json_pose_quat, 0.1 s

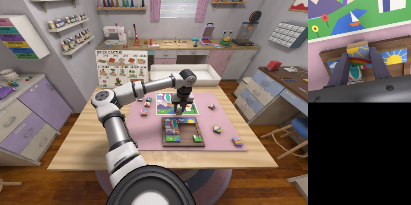R 665 -183 87, 0 0 -100, -3 -100 0, 35. Base. Camera 251 -5 577, 70 -5 -71, -7 -100 0
{"arm": {"position": [0.665, -0.183, 0.087], "rotation": [0.002, -1.000, 0.017, 0.000], "gripper": 0.035}, "base": [0.000, 0.000, 0.000]}

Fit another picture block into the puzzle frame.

{"arm": {"position": [0.618, -0.224, 0.084], "rotation": [0.002, -1.000, 0.025, 0.000], "gripper": 0.030}}
